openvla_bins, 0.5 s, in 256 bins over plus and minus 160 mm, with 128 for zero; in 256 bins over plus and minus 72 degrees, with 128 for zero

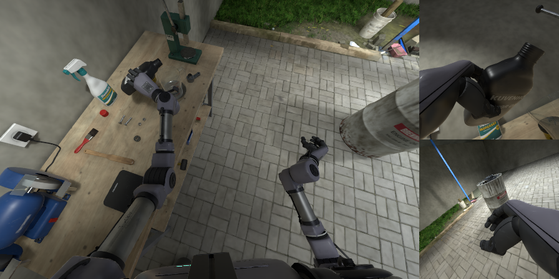R 468 -2 660, 6 -61 79, 100 6 -2, 30, tips 15 24 124, 22 69 125, 5 69 125, -13 70 122, -33 71 110. L -335 -295 673, -64 -43 64, 44 48 76, 50, tips 16 -13 125, 23 -78 126, 5 -78 125, -14 -78 122, -33 -73 110. Base. Camera 1620, 0 -36 -93

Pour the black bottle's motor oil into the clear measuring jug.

128 128 128 128 128 128 80 128 128 128 128 128 128 128 128 128 128 128 128 128 128 128 124 125 116 117 102 138 95 128 128 128 128 128 128 128 128 128 128 128 128 128 128 128 128 128 128
